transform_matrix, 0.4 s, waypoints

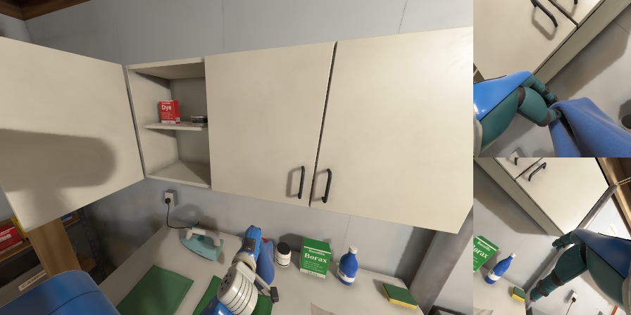R 492 -215 1203, 78 4 -62, 62 3 79, 96, tips 15 -12 123, 21 106 124, 4 106 125. L 563 221 1246, 73 21 -65, -62 -18 -76, 3, tips 11 -29 123, 21 -46 124, 4 -48 126. Base. Head 31 18. Camera 136 49 1698, 82 49 -31, 51 -86 0
right matrix: -0.050 0.618 0.785 0.492 0.999 0.031 0.039 -0.215 0.000 0.786 -0.618 1.203; gripper: 0.096; thumb: 0.015 -0.012 0.123; index: 0.021 0.106 0.124; middle: 0.004 0.106 0.125
left matrix: 0.278 -0.624 0.730 0.563 -0.961 -0.183 0.209 0.221 0.003 -0.759 -0.651 1.246; gripper: 0.003; thumb: 0.011 -0.029 0.123; index: 0.021 -0.046 0.124; middle: 0.004 -0.048 0.126
base: 0.000 0.000 0.000
head: 0.536 0.306

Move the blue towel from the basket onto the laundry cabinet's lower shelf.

right matrix: -0.050 0.616 0.786 0.489 0.999 0.026 0.043 -0.216 0.006 0.788 -0.616 1.204
left matrix: 0.279 -0.622 0.732 0.560 -0.960 -0.182 0.211 0.220 0.002 -0.762 -0.648 1.248; gripper: 0.000; thumb: 0.019 -0.060 0.111; index: 0.018 -0.026 0.113; middle: 0.005 -0.036 0.119
base: 0.015 0.054 0.172
head: 0.536 0.310
